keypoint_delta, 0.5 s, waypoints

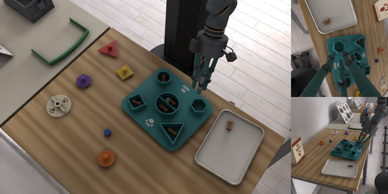R 173 907 523, -15 87 -48, -14 -50 -86, 29. Camera 996, -2 88 47, 100 2 0

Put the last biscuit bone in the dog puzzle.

R639562456479460430472434454
